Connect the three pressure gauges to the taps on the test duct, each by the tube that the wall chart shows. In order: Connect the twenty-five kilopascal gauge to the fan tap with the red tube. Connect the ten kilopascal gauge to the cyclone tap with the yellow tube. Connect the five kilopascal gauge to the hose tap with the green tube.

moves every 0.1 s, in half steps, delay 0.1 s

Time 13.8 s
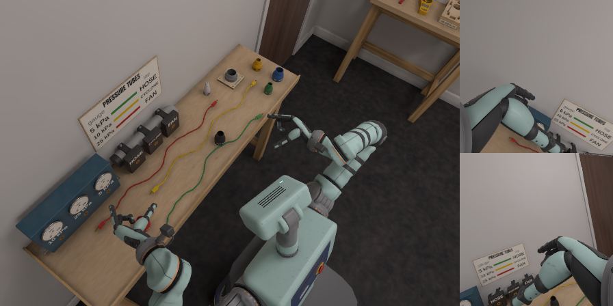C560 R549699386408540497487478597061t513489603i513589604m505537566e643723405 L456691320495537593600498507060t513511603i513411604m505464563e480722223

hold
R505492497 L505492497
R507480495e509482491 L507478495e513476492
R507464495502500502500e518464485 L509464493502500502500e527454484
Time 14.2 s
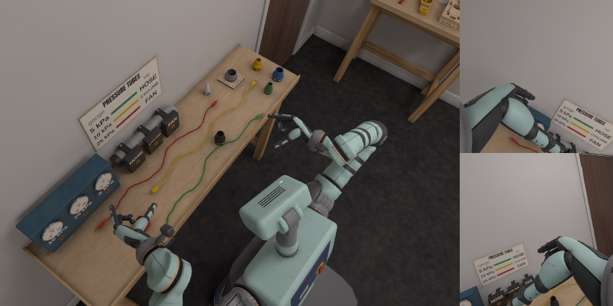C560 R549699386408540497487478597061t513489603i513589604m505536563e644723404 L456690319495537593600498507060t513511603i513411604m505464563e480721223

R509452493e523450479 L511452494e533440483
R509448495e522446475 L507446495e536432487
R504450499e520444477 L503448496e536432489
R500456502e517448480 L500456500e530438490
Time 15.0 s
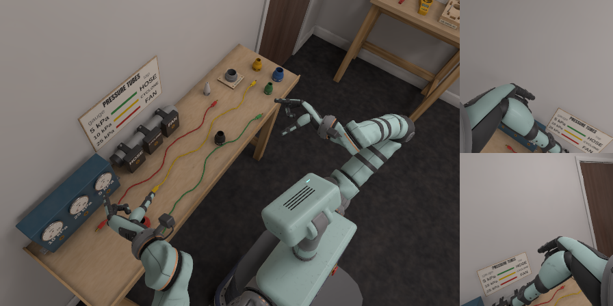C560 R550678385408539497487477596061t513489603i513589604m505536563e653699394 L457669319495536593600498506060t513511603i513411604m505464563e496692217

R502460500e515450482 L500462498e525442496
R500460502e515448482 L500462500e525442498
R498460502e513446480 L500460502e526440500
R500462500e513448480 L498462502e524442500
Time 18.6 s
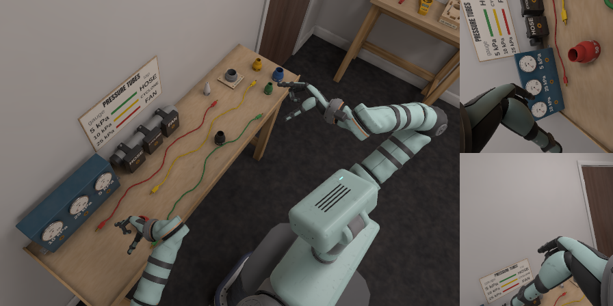C560 R549664386408539497487478597061t513489603i513589604m505536563e659678386 L437758319433562458553500415060t513511603i513411604m505464563e462744248

R500498498496498501500
R496502497488494502500e499504506
R489506494475486506500e498508514
R481506491458476512500e496516526
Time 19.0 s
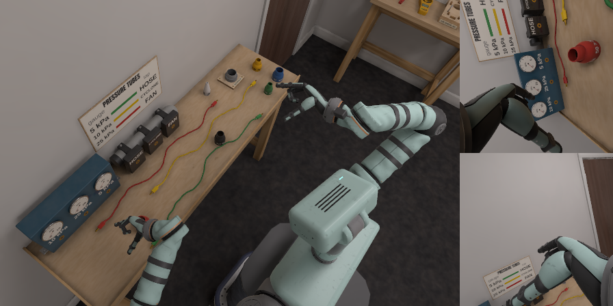C560 R548665386408538491484484597061t513489603i513589604m505536563e659678386 L437758319434562458553500415060t513511603i513411604m505464563e462744248

R477506489441470517500e493524533
R475498488424466523500e490532541
R475484492409462529500e485538548
R477468503394460535500e482544552
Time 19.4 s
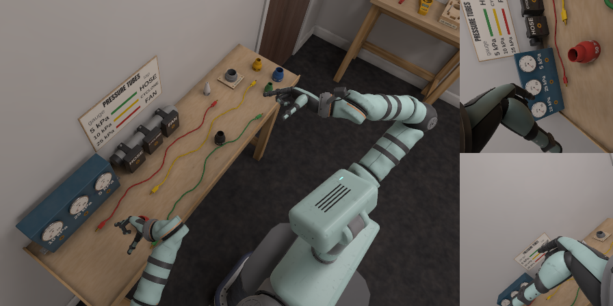C560 R542665383411509456460527587061t513489603i513589604m505536563e657683393 L437758319434562458553500415060t513511603i513411604m505464563e462744248

R482454524379462540500e478550555
R485446558366466545500e473556557
R485452599355472547500e467560556
R485474643345482548500
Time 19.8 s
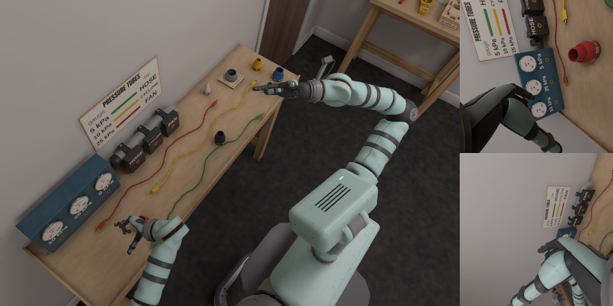C560 R538652392433437461426564522061t513489603i513589604m505536563e653693405 L437758319434562458553500415060t513511603i513411604m505464563e462744248

R481512679342492543500
R476566699342502539500
R473624696344514531500
R472678674351524520500e451560531
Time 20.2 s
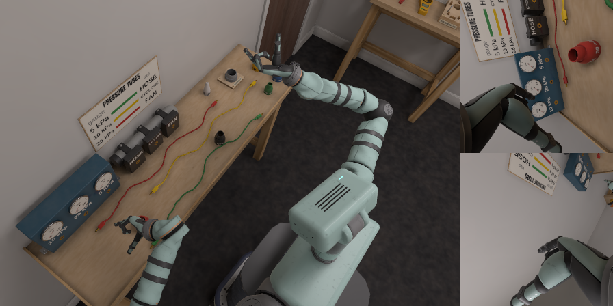C560 R534660436461425553410520461061t513489603i513589604m505536563e643709416 L437758320434562458553500415060t513511603i513411604m505464563e462744248

R474714636363530512500e450558525
R480730592376534502500e448558521
R488728551392536492500e453552515
R498710514409534484500e452544511
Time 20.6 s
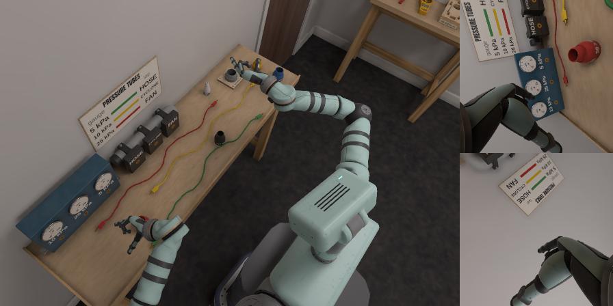C560 R530711465483505598403481485061t513489603i513589604m505536563e634722421 L437758320434562458553500415060t513511603i513411604m505464563e462744248

R506680489426532481500e458538508
R512646475442526479500e465534505
R512608472458520482500e473526502
R510572475472514488500e480516501
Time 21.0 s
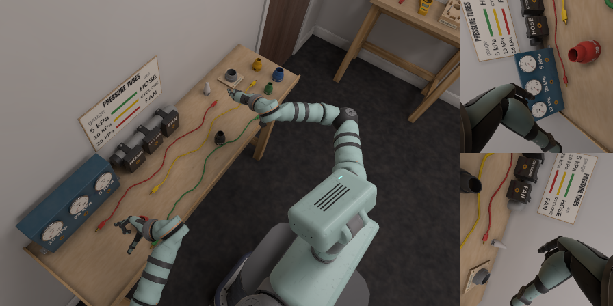C560 R532750462508554584401494513061t513489603i513589604m505536563e626731423 L437758320434562458553500415060t513511603i513411604m505464563e462744248

R506536485483508493500e486506502
Re492504501
R502498498
hold
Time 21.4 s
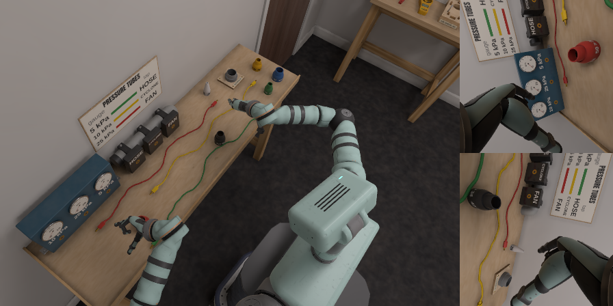C560 R533758460515562577402500519061t513489603i513589604m505536563e623733423 L437758320434562458553500415060t513511603i513411604m505464563e462744248

hold
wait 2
R500494498
R503492496
R503492496
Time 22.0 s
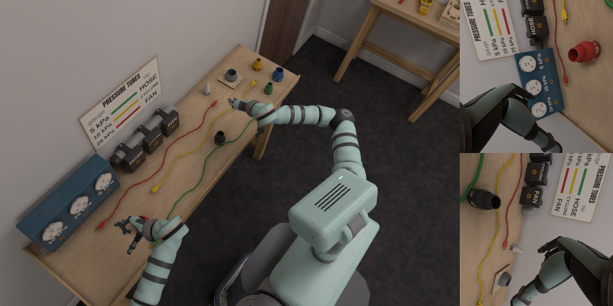C560 R533758460515562577402500519061t513489603i513589604m505536563e623733423 L437758320434562458553500415060t513511603i513411604m505464563e462744248

hold
hold
hold
Le505522507
L502496500e514554514
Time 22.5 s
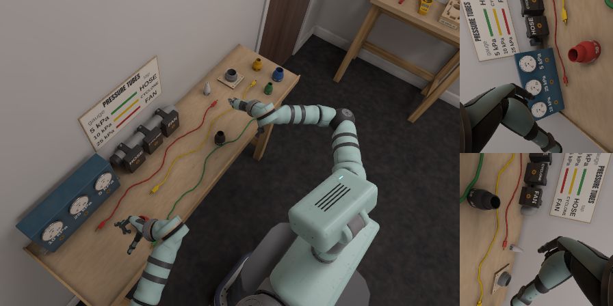C560 R533757460515562577402500519061t513489603i513589604m505536563e623733423 L437758320434562458553500415060t513511603i513411604m505464563e463745248

Le527580524
Le536588530
L503498496500500502500e541584534
Le545578539
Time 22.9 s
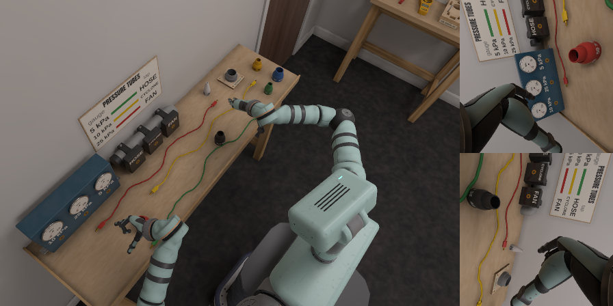C560 R533757460515562577402500519061t513489603i513589604m505536563e623733423 L437758320434562458553500415060t513511603i513411604m505464563e468759252

Le539558536
hold
hold
hold
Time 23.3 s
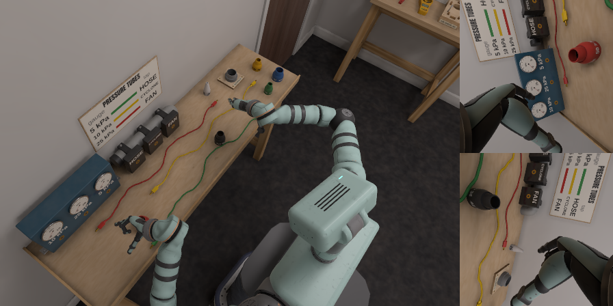C560 R533757460514562577402500519061t513489603i513589604m505536563e623733423 L437758320433562458553500415060t513511603i513411604m505464563e475771259

hold
Re494524497
Re489556492
Re484574485
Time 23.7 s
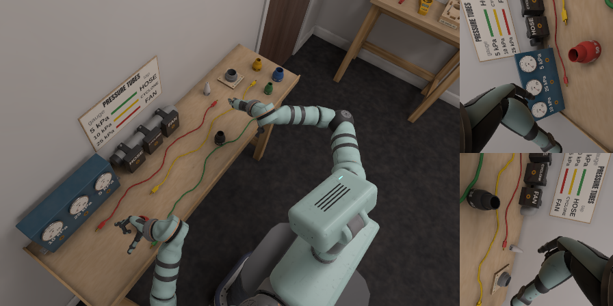C560 R533757459514562577402500519061t513489603i513589604m505536563e623735423 L437758320433561458553500415060t513511603i513411604m505464563e475771259

R500498498e479582481
Re471584475
R500498498502500498500e464584468 L501498496
R502496498e468566471
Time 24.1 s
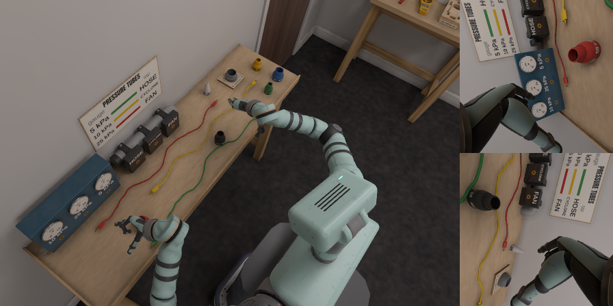C560 R533757460514562577402500518061t513489603i513589604m505536563e619752419 L437758320433561458553500415060t513511603i513411604m505464563e475771259

Re482534485
hold
hold
hold
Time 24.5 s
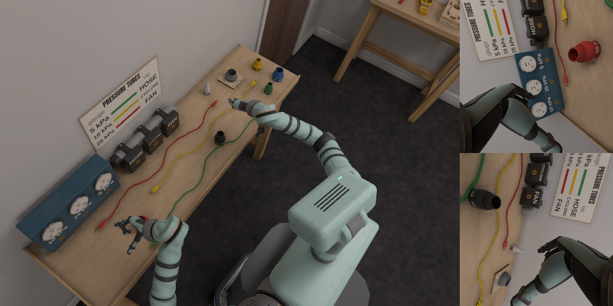C560 R533757460515561578402500518061t513489603i513589604m505536563e615760416 L437758320433561458553500415060t513511603i513411604m505464563e475771259

hold
B506499499
B519498498
B532496496
B537495495
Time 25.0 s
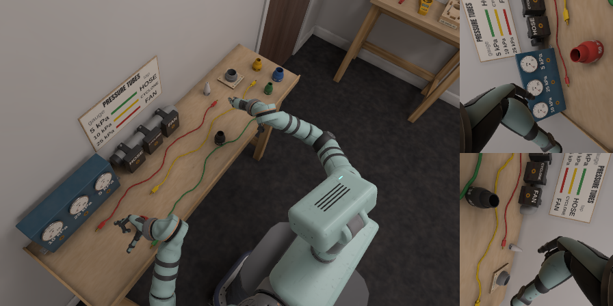C560 R532756461515561578402499519061t513489603i513589604m505536563e613760418 L436757321433561459553501415060t513511603i513411604m505464563e472771262

B532496496
B519497498
hold
R519480479502500502500
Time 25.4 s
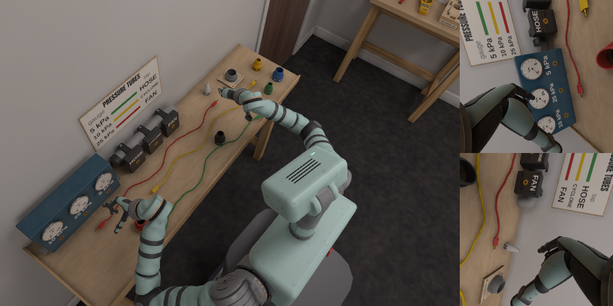C560 R522759475516562577402501520061t513489603i513589604m505536563e606760428 L424759336433562458552499415060t513511603i513411604m505464563e463771273

hold
hold
hold
hold
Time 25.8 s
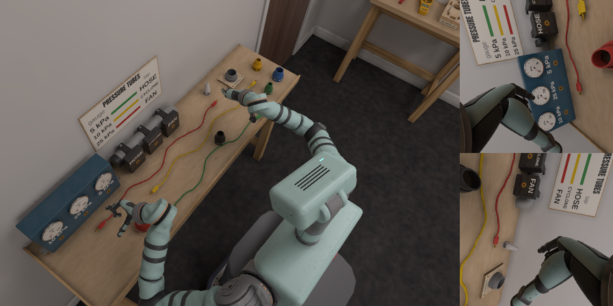C560 R526756471515561577402500520061t513489603i513589604m505536563e606760427 L428757333432561459552501415060t513511603i513411604m505464563e464771272

hold
hold
hold
R501496496 L502498498
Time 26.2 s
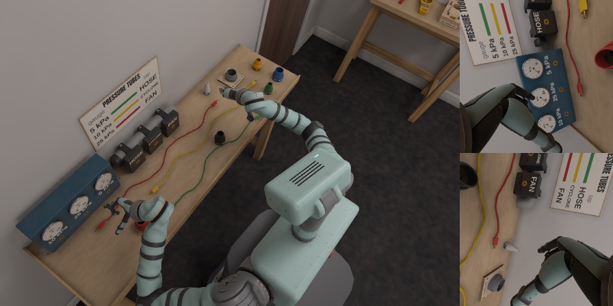C560 R524757473516562577402500520061t513489603i513589604m505536563e606760428 L427758334433561459552500415060t513511603i513411604m505464563e463771272

R489508504498506500500t500506501i500495501 L493506507502494498500t500494501i500505501
R478518509496512501500t500511501i500489501 L484516514503488496500t500489501i500511501
R468528513495520503500t500512501i500487501 L475526520505480495500t500488501i500513501
R459534516493526503500t500513500i500487500 L470532528507474495500t500487500i500513500
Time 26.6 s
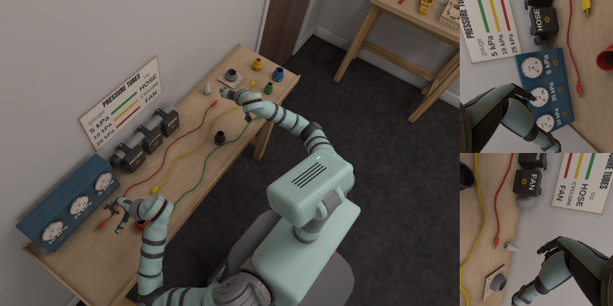C560 R522759473519563575403500524052t513495604i513583605m505536563e602761427 L425760335435563457556500417052t513505604i513417605m505464563e464771275

R455544519491528503500t500512500i500487500 L467538531507472495500t500488500i500513500
R450550521491530505500t500512500i500488500 L465544533507470493500t500488500i500512500
R450558521493528505500t500512500i500488500 L465554531509472493500t500488500i500512500
R452562521495522503500t500510500i500489500 L469562530507476495500t500490500i500511500e499488532
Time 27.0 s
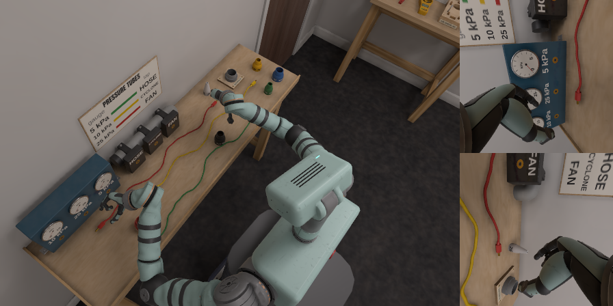C560 R511771479534569564412500547026t513512605i513565605m505536563e583764423 L417771343451569446574500433026t513488605i513435605m505464563e466771287

R461558518498514502500t500509500i500495500 L476562523505482497500t500491500i500505500
R472550514498508502500t500502500i500496500 L484554514504490499500t500498500i500504500
R481538507500504502500t500503500 L491542509504496499500t500497500
R489524504500502502500t500504499i500494499m500500499 L495528503504498499500t500496499i500506499m500500499
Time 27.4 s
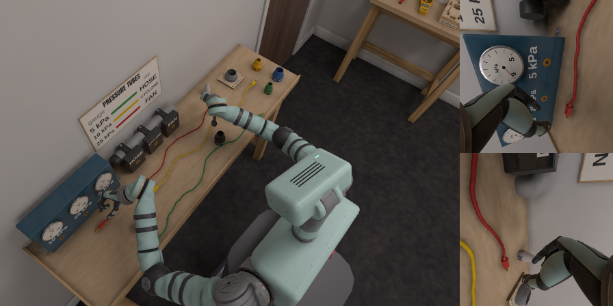C560 R504783483540570559417501556014t513520605i513557605m505536563e575763421 L412783348460571442582500442014t513480605i513443605m505464563e466770290

R495512503t501516496i502483495m500500498 L498514500t501484496i502517495m500500498
Rt500503499i500497499m501500500 L500502500500500500500t500497499i500503499m500499500
Rt500497501i499506501m500500501 Lt500503501i499494501m500500501
hold
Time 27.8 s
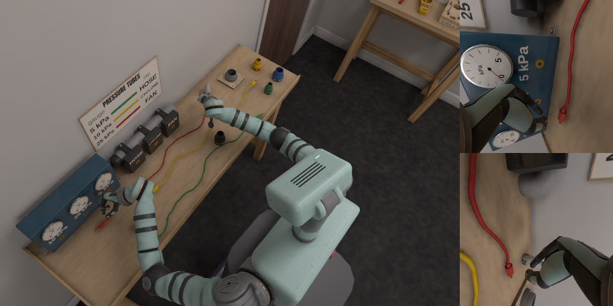C560 R502787484540571558417500556000t513530603i514546603m505536562e573763420 L411787348461572443582500443000t513470603i514454603m505464562e466770290

hold
hold
L503494496
hold
